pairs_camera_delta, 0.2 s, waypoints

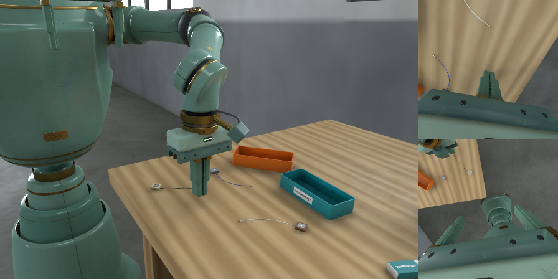R -232 -187 597, -1 94 35, -81 20 -55, 110. L -18 92 590, -1 94 35, -81 19 -55, 1. Camera 323, 1 -94 -35

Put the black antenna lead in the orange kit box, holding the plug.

R: position x=+0 y=-1 z=+0 rotation rx=+0.0 ry=+0.0 rz=+0.0 | L: position x=-27 y=-74 z=-11 rotation rx=-0.1 ry=+0.0 rz=+0.0 grip=+3
